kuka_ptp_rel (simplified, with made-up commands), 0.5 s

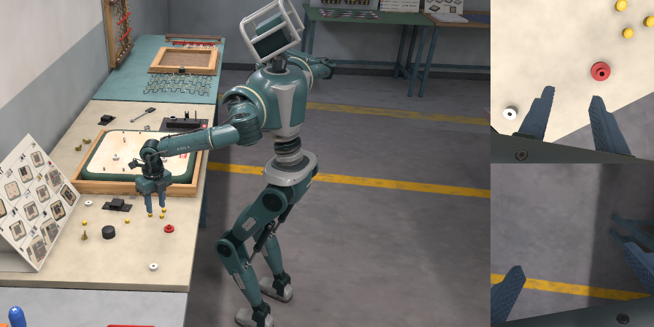R joints 130 103 -116 121 -90 106 -115, 293 -455 186, 0 0 -100, 71 70 0, 110. L joints 65 129 -85 106 102 -72 -40, 143 615 130, 0 -1 -100, -26 -96 1, 39. Torso joints 397. Base. Camera -706 1581 1030, 41 -76 -50, -87 -50 4

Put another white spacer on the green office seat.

L: PTP_REL {A1 5.38, A2 -4.28, A3 -11.99, A4 -26.10, A5 4.85, A6 2.49, A7 -24.24}
